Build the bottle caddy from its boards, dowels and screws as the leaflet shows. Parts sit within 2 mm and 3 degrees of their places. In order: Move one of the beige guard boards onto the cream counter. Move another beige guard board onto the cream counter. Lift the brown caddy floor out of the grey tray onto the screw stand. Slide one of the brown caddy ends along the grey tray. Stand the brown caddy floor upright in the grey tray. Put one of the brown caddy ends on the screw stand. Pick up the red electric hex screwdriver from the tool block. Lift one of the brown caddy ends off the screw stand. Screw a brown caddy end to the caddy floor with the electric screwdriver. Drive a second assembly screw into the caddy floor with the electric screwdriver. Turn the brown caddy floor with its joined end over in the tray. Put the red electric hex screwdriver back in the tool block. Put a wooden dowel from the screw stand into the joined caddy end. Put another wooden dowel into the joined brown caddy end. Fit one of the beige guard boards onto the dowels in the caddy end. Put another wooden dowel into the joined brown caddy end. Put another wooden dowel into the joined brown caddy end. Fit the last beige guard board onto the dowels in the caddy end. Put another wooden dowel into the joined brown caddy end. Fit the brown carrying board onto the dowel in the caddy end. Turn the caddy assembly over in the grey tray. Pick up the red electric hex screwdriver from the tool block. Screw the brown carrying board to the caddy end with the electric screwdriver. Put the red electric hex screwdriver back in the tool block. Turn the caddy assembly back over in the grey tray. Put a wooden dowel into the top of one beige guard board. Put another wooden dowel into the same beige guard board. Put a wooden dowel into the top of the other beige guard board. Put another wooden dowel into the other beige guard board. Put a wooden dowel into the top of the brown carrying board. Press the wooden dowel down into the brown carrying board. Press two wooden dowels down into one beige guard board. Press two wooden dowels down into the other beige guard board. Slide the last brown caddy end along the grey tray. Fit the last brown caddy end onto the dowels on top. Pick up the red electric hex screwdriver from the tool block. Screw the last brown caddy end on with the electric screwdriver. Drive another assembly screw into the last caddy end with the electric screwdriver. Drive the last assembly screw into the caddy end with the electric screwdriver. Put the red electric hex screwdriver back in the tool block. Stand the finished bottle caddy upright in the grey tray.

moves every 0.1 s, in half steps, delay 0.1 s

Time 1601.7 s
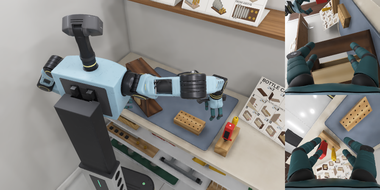C545 R576752462501600504487496599054t519465631i519535631m481536631r481465631e537653411 L462778519599511503489595528086t519551631i519449631m481449631r481551631e342734523

L480472534568496512500
L478470536568494512500
L478468538568494512500
L478466538568492512500
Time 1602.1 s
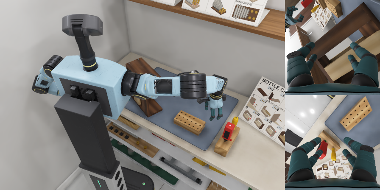C545 R576752462501600504487496599054t519465631i519535631m481536631r481465631e537653411 L459774526598515511481575563086t519551631i519449631m481449631r481551631e337733517

L480464540568490512500
L480460542568488514500
L484456544566484512500
L488450546564482510500
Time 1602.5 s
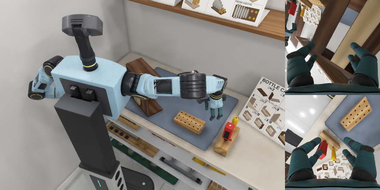C545 R576752462501600504487496599054t519465631i519535631m481536631r481465631e537653411 L456767533596516522473543586086t519551631i519449631m481449631r481551631e333734506

L496446546558478506500
L504442544550474502500
L508444538540472498500
L510448532530474494500
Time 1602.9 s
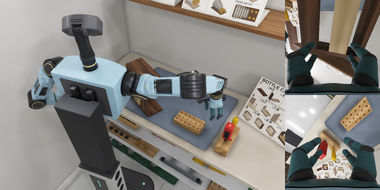C545 R576752462501600504487496599054t519465631i519535631m481536631r481465631e537653411 L456759540593511536463514592086t519551631i519449631m481449631r481551631e336737492

L510456524522480494500
L508466518516484494500
L504478510
hold
